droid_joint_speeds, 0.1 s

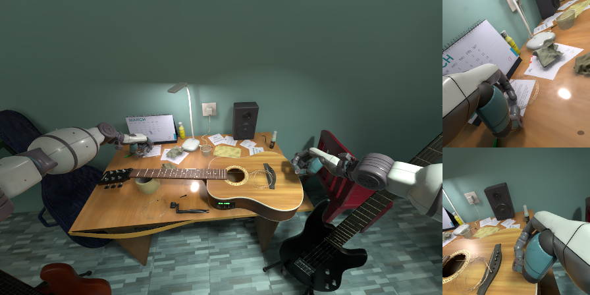R joints 48 84 -41 118 60 -18 75, 654 -350 135, 19 68 -71, 96 -26 1, 0, tips 22 50 130, 28 63 133, 9 55 82. L joints 99 40 -86 48 117 -40 -50, 958 358 6, 7 -6 -100, -77 64 -10, 3, tips 24 -41 133, 27 -76 135, 9 -54 92. Torso joints 423. Base. Head -6 40. Camera 226 -8 635, 76 -8 -64, -10 -99 0

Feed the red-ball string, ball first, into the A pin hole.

[0.00, -0.01, 0.00, 0.00, 0.01, 0.00, -0.01, 1.00, -0.004, -0.049, 0.021, -0.004, 0.034, 0.014, 0.000, 0.000, 0.000, -0.02, -0.01, 0.00, 0.01, -0.01, 0.02, 0.01, 0.97, 0.000, 0.000, 0.000, 0.000, 0.000, 0.000, 0.000, 0.000, 0.000, 0.000, 0.000, 0.000, 0.00, 0.00, 0.00]
